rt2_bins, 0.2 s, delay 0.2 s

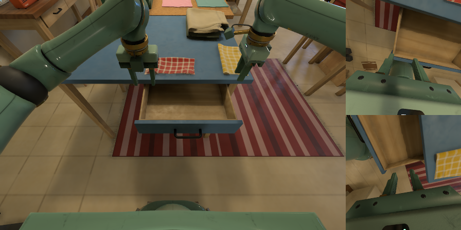R 592 -249 893, 0 0 -100, 100 -6 0, 34. L 550 100 895, 0 0 -100, 0 -100 0, 50. Base. Head 0 57. Camera 193 1 1230, 54 0 -84, 0 -100 0

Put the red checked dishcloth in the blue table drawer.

0 128 128 128 128 128 128 177 128 128 128 128 128 128 139 140 124 128 128 128
